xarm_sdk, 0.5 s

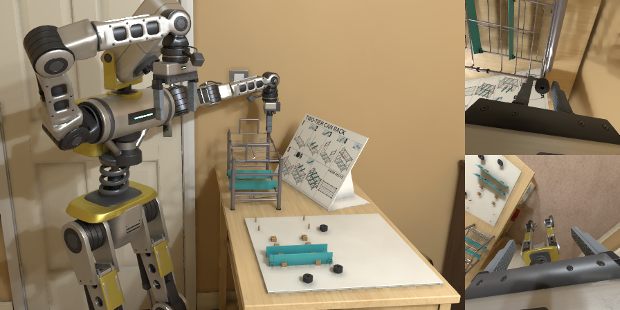R 326 -102 476, 0 0 -100, 0 -100 0, 110. L 101 760 212, 2 -2 -100, -56 83 -3, 36. Base. Camera 1093 -995 742, -53 79 -31, 83 56 1
right.set_servo_cartesian([326.1, -102.2, 476.0, -180.0, 0.0, 0.0])
right.set_gripper_position(850)
left.set_servo_cartesian([100.6, 759.8, 211.8, -178.1, 0.4, -146.2])
left.set_gripper_position(278)
base.move(0.0, 0.0, 0.0)

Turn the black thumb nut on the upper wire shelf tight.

right.set_servo_cartesian([326.0, -102.1, 476.1, -180.0, 0.0, 0.0])
left.set_servo_cartesian([100.6, 759.7, 211.8, -178.1, 0.4, -147.6])
left.set_gripper_position(20)
base.move(-0.1, 0.1, 0.0)
